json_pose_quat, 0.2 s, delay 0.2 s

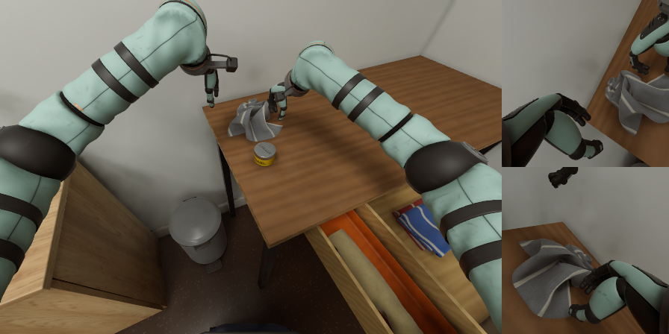R 714 -77 177, 1 0 -100, 91 42 1, 28, tips 13 19 105, 17 59 105, 3 60 105. L 675 98 252, 0 1 -100, -100 0 0, 35, tips 12 -16 104, 18 -63 105, 3 -63 105. Base. Head 0 36. Camera 216 0 530, 63 0 -77, 0 -100 0
{"right": {"position": [0.714, -0.077, 0.177], "rotation": [0.002, 0.537, 0.843, 0.003], "gripper": 0.028, "thumb": [0.013, 0.019, 0.105], "index": [0.017, 0.059, 0.105], "middle": [0.003, 0.060, 0.105]}, "left": {"position": [0.675, 0.098, 0.252], "rotation": [0.003, -0.708, 0.706, 0.002], "gripper": 0.035, "thumb": [0.012, -0.016, 0.104], "index": [0.018, -0.063, 0.105], "middle": [0.003, -0.063, 0.105]}, "base": [0.000, 0.000, 0.000], "head": [0.001, 0.621]}

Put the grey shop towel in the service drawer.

{"right": {"position": [0.716, -0.076, 0.175], "rotation": [0.002, 0.532, 0.846, 0.006], "gripper": 0.029, "thumb": [0.013, 0.018, 0.104], "index": [0.018, 0.060, 0.105]}, "left": {"thumb": [0.012, -0.015, 0.104]}}
